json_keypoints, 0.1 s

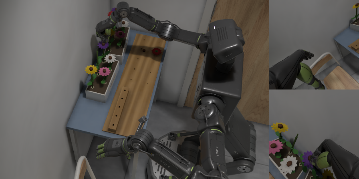R 643 -217 1012, -2 10 -99, 97 26 1, 0, tips 14 35 125, 18 45 124, 7 44 69, -10 41 62, -22 40 56. L 379 448 1071, 0 0 -100, -100 0 0, 96, tips 15 12 123, 21 -106 124, 4 -106 125, -13 -107 122, -28 -104 102. Base. Camera 221 992 2254, 11 -60 -80, -97 -25 5
{"right": {"points": [645.3, -229.1, 1131.2, 633.5, -219.9, 1011.7, 652.9, -214.7, 1011.9], "thumb": [14.2, 35.0, 125.0], "index": [17.8, 45.2, 123.5], "middle": [6.7, 43.7, 69.5], "ring": [-9.9, 40.8, 61.7], "little": [-21.6, 39.8, 55.6]}, "left": {"points": [379.5, 448.4, 1191.4, 321.4, 448.1, 1071.4, 437.4, 448.1, 1071.4], "thumb": [15.0, 12.0, 123.1], "index": [21.1, -105.6, 124.2], "middle": [4.0, -106.2, 125.3], "ring": [-12.5, -106.9, 121.5], "little": [-28.1, -104.4, 102.2]}, "base": [0.0, 0.0, 0.000]}

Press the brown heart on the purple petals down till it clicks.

{"right": {"points": [647.4, -230.0, 1128.6, 633.2, -221.9, 1009.3, 652.6, -216.8, 1009.0], "thumb": [14.8, 39.6, 123.5], "index": [17.4, 52.2, 125.0], "middle": [6.7, 43.8, 70.6], "ring": [-10.0, 41.0, 63.2], "little": [-21.0, 39.8, 56.6]}, "left": {"points": [381.6, 448.0, 1191.1, 323.2, 447.6, 1071.3, 439.2, 447.6, 1071.0]}, "base": [-0.1, 0.0, 0.000]}
